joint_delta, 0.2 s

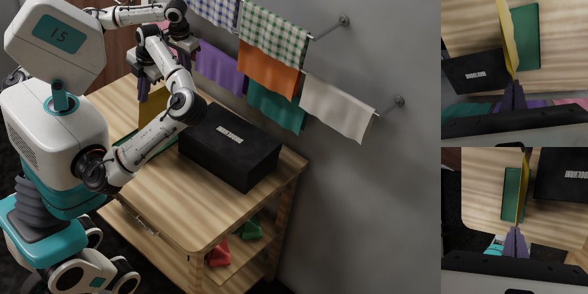R joints 135 21 -97 98 135 -86 69, 344 -9 287, -1 15 -99, 12 -98 -15, 2. L joints 113 8 -86 58 103 -99 -120, 552 20 265, 13 -9 -99, -11 99 -10, 3. Torso joints 279. Base. Camera -470 -1209 1480, 50 51 -70, 75 -65 7

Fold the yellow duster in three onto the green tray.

R500500500500501500501498 L500499500499500500499502 B500500500
